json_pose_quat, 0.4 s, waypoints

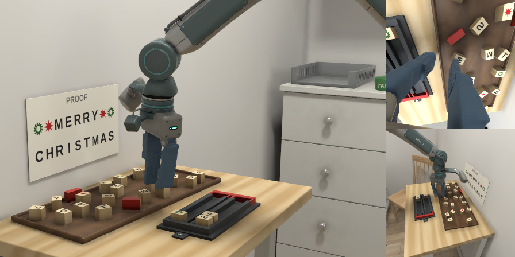R 630 162 60, 9 -4 -100, 88 -46 10, 30. Camera 58 1133 394, 44 -88 -20, -89 -45 1
{"arm": {"position": [0.630, 0.162, 0.060], "rotation": [0.040, 0.854, 0.518, 0.027], "gripper": 0.030}}

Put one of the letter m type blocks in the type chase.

{"arm": {"position": [0.665, 0.150, 0.053], "rotation": [0.047, 0.881, 0.470, 0.024]}}
